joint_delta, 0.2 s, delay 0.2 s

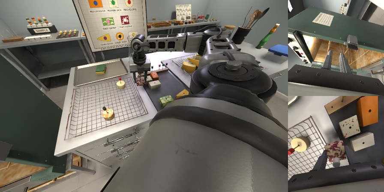R joints 78 82 -85 104 -93 84 67, 383 -426 73, 0 0 -100, -70 -71 0, 51. L joints 7 63 -57 141 124 69 4, 398 215 141, 100 0 0, 0 0 -100, 22. Torso joints 471. Base. Head -54 48. Camera 87 -64 443, 40 -54 -74, -80 -59 0

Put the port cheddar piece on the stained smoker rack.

R504331475517464495608498 L497499498495493498505500 T503 B500500500
